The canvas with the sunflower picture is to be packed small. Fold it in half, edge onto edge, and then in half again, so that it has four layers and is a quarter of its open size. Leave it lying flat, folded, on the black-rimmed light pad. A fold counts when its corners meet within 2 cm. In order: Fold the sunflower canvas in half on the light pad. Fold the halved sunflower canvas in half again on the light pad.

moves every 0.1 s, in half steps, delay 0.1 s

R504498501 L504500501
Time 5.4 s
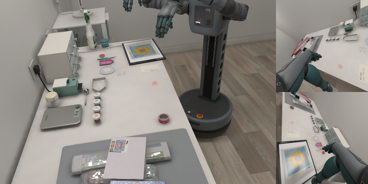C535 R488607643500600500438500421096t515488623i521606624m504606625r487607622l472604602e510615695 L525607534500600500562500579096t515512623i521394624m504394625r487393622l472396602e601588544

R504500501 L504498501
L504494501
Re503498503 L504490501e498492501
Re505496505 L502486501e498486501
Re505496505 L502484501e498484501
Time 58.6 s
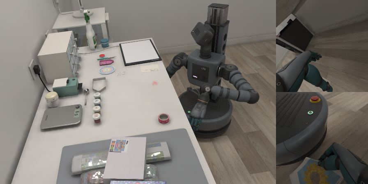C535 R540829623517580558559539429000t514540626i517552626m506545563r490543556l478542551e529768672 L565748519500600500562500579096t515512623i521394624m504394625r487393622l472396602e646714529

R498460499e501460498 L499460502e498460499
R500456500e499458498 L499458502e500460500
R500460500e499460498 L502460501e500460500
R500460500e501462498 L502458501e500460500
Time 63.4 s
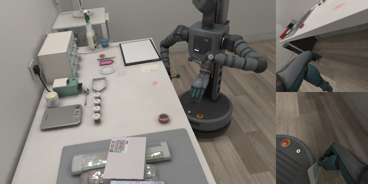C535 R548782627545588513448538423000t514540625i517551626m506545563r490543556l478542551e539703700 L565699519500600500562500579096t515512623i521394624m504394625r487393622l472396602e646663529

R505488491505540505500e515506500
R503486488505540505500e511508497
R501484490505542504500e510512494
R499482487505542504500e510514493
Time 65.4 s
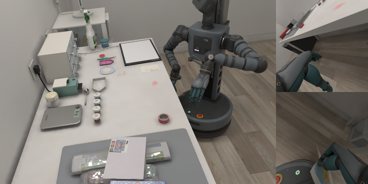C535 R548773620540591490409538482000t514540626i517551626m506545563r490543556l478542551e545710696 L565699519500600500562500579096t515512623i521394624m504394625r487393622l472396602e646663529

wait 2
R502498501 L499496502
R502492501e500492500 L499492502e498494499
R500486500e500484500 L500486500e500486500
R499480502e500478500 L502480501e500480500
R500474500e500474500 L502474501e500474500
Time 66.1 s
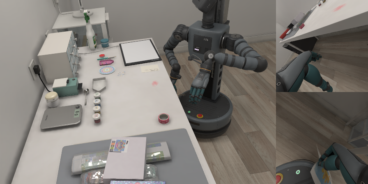C535 R548771620540591490409538482000t514540626i517551626m506545563r490543556l478542551e545708696 L565697519500600500562500579096t515512623i521394624m504394625r487393622l472396602e646661529

R500468500e498468499 L501466502e500468500
R502462501e498462499 L501460502e500462500
R501456502e500458500 L500456500e500458500
R500452500e500458500 L500452500e498456499
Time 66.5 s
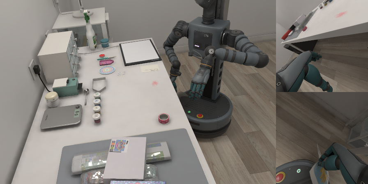C535 R548764620540591490409538482000t514540626i517551626m506545563r490543556l478542551e545701696 L565690519500600500562500579096t515512623i521394624m504394625r487393622l472396602e646654529

R500448500e498458499 L501446502e498454499
R500452500e498458499 L501452502e498456499
R499458502e500458500 L500458500e500458500
R501460502e500460500 L500460500e500460500
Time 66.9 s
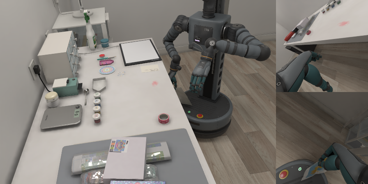C535 R548753620540591490409538482000t514540626i517551626m506545563r490543556l478542551e544691696 L565679519500600500562500579096t515512623i521394624m504394625r487393622l472396602e646644529

R502460501e500462500 L502458501e500460500
R500460500e500462500 L501458502e500462500
R500462500e501460498 L501460502e500462500
R502460501e500458500 L499460502e500460500
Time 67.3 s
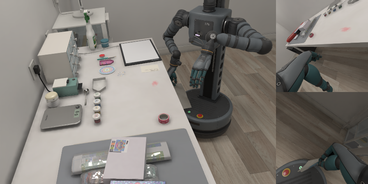C535 R548744620540591490409538482000t514540626i517551626m506545563r490543556l478542551e545683696 L565670519500600500562500579096t515512623i521394624m504394625r487393622l472396602e646635529

R502456501e498458499 L500458500e500458500
R500456500e498460499 L502456501e500458500
R499458502e500460500 L502458501e500460500
R499462502e500460500 L501460502e500460500
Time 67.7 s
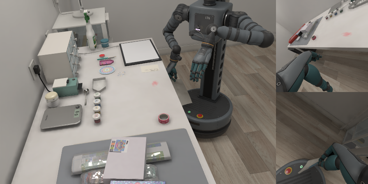C535 R548734620540591490409538482000t514540626i517551626m506545563r490543556l478542551e544673696 L565661519500600500562500579096t515512623i521394624m504394625r487393622l472396602e646626529

R502458501e500460500 L501458502e498460499
R502458501e501460498 L500458500e500460500
R500460500e501460498 L500460500e500460500
R500460500e498460499 L501458502e500458500
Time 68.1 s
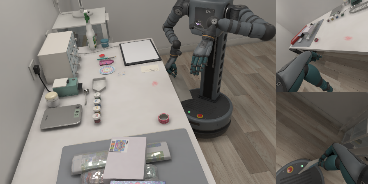C535 R548725620540591490409538482000t514540626i517551626m506545563r490543556l478542551e545664696 L565651519500600500562500579096t515512623i521394624m504394625r487393622l472396602e646616529

R499458502e498460499 L501458502e500460500
R501460502e500460500 L502460501e500462500
R502458501e500460500 L502458501e500460500
R502460501e501460498 L501458502e500458500
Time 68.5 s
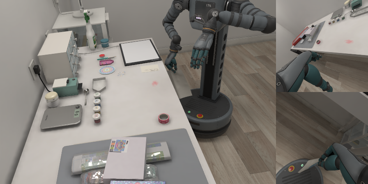C535 R548716620540591490409538482000t514540626i517551626m506545563r490543556l478542551e544655696 L565643519500600500562500579096t515512623i521394624m504394625r487393622l472396602e646607529

R500458500e500460500 L501456502e498458499
R499460502e500460500 L499458502e498460499
R501460502e498460499 L500458500e498460499
R501462502e498462499 L502462501e500462500
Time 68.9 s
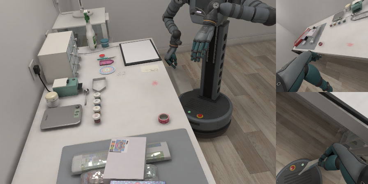C535 R548707620540591490409538482000t514540626i517551626m506545563r490543556l478542551e545646696 L565633519500600500562500579096t515512623i521394624m504394625r487393622l472396602e646598529

R500462500e501464498 L501464502e500464500
R500462500e501462498 L501462502e500462500
R502458501e498460499 L501456502e500460500
R502458501e498460499 L501458502e500460500
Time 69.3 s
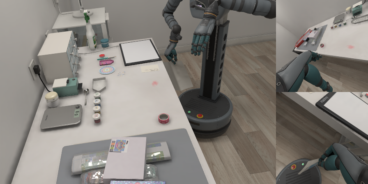C535 R548698620540591490409538482000t514540626i517551626m506545563r490543556l478542551e545637696 L565625519500600500562500579096t515512623i521394624m504394625r487393622l472396602e646589529

R499458502e500460500 L501458502e498460499
R499460502e500460500 L502458501e498460499
R502460501e501460498 L502460501e500460500
R502458501e501460498 L502458501e500458500
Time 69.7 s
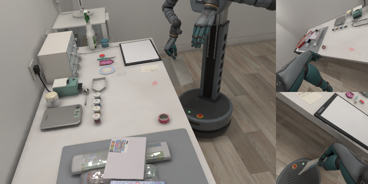C535 R548689620540591490409538482000t514540626i517551626m506545563r490543556l478542551e545628696 L565615519500600500562500579096t515512623i521394624m504394625r487393622l472396602e646580529

R502458501e500460500 L501460502e498458499
R501460502e498460499 L499460502e498460499
R501462502e498460499 L499460502e498462499
R499466502e501462498 L501464502e500464500
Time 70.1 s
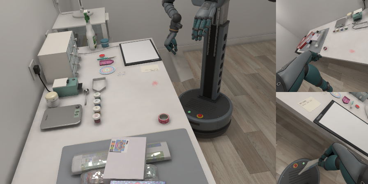C535 R548680620540591490409538482000t514540626i517551626m506545563r490543556l478542551e545618696 L565606519500600500562500579096t515512623i521394624m504394625r487393622l472396602e646571529

R500474500e502466499 L501474502e502468501
R502480501e501474498 L502480501e500476500
R502486501e499486498 L502486501e500486500
R501492502e498494499 L501490502
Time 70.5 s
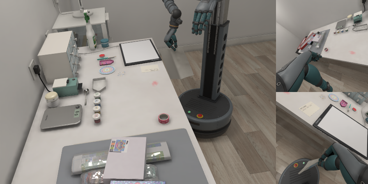C535 R548674620540591490409538482000t514540626i517551626m506545563r490543556l478542551e545611696 L565600519500600500562500579096t515512623i521394624m504394625r487393622l472396602e646564529

hold
hold
R500498500
hold
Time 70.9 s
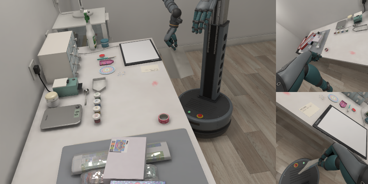C535 R548673620540591490409538482000t514540626i517551626m506545563r490543556l478542551e545610696 L565599519500600500561500579096t515512623i521394624m504394625r487393622l472396602e646563529

hold
hold
hold
hold
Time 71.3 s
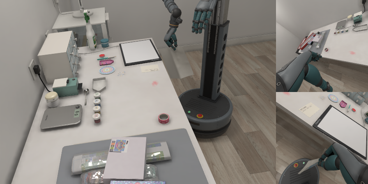C535 R548673620540591490409538482000t514540626i517551626m506545563r490543556l478542551e545610696 L565599519500600500562500579096t515512623i521394624m504394625r487393622l472396602e646563529

hold
hold
hold
hold
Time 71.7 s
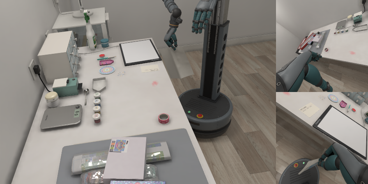C535 R548673619540591490409538482000t514540626i517551626m506545563r490543556l478542551e545610696 L565599519500600500562500579096t515512623i521394624m504394625r487393622l472396602e646563529

hold
R496482501501506498500
R490464499499514496500
R486456498499518496500
R482454499502518494500
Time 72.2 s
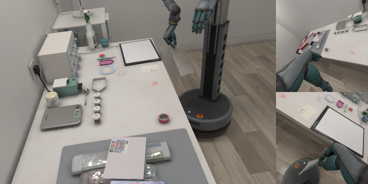C535 R546668619541590487409539488000t514540626i517551626m506545563r490543556l478542551e544610696 L565599519500600500562500579096t515512623i521394624m504394625r487393622l472396602e646563529

R476454497500520494500
R470456496500520494500
R462460494500518492500
R452466493499514489500
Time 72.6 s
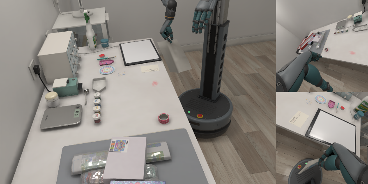C535 R540658618543588481410544502000t514540626i517551626m506545563r490543556l478542551e543610694 L565599519500600500562500579096t515512623i521394624m504394625r487393622l472396602e646563529

R444474493499514489500
R438480491499514489500
R434488492499512489500
R431496493499512487500
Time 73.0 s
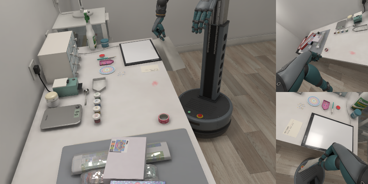C535 R527652615548584476415552511000t514540626i517551626m506545563r490543556l478542551e537611691 L565599519500600500562500579096t515512623i521394624m504394625r487393622l472396602e646563529

R429502495497510487500e467494483
R428508497497510489500
R428514499497510489500
R429518501497510489500
